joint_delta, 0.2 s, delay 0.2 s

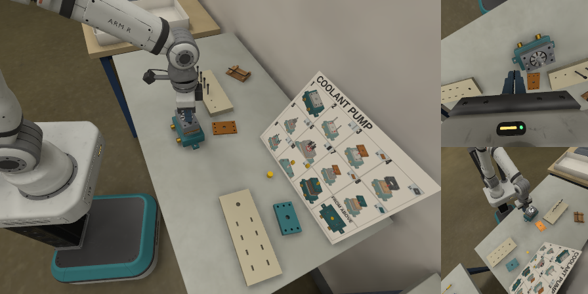R joints -14 12 114 0 53 13, 495 106 167, 1 0 -100, -3 100 0, 3. Torso joints 485. Base. Camera 526 -362 693, 9 56 -83, 100 -8 5

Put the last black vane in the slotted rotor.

R415513534505453429497 B500500500
